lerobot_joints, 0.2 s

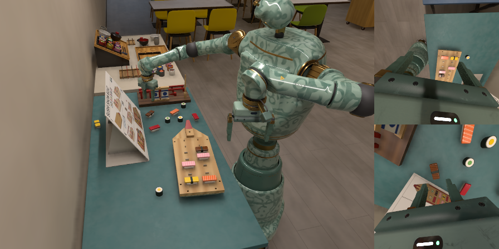R joints 44 65 -45 71 104 -98 -2, 443 -546 896, -1 1 -100, -52 85 1, 46. L joints 124 58 -106 105 147 -117 145, 439 305 1170, 0 0 -100, 86 -50 0, 110. Torso joints 378. Base. Camera 966 827 1713, -41 -71 -57, -87 49 1
{"right_j1.pos": 44.1, "right_j2.pos": 65.4, "right_j3.pos": -44.6, "right_j4.pos": 71.5, "right_j5.pos": 103.6, "right_j6.pos": -98.4, "right_j7.pos": -2.1, "right_grip.pos": 42, "left_j1.pos": 124.4, "left_j2.pos": 58.0, "left_j3.pos": -105.6, "left_j4.pos": 105.4, "left_j5.pos": 146.7, "left_j6.pos": -117.2, "left_j7.pos": 145.3, "left_grip.pos": 100, "t1.pos": 378.5, "forward.pos": 0.0, "left.pos": 0.0, "turn_left.pos": 0.0}

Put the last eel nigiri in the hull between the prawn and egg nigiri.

{"right_j1.pos": 43.0, "right_j2.pos": 58.4, "right_j3.pos": -44.7, "right_j4.pos": 59.5, "right_j5.pos": 96.1, "right_j6.pos": -91.0, "right_j7.pos": -11.1, "right_grip.pos": 42, "left_j1.pos": 124.4, "left_j2.pos": 58.1, "left_j3.pos": -105.6, "left_j4.pos": 105.4, "left_j5.pos": 146.8, "left_j6.pos": -117.3, "left_j7.pos": 145.3, "left_grip.pos": 100, "t1.pos": 378.5, "forward.pos": 0.1, "left.pos": 0.1, "turn_left.pos": 0.0}
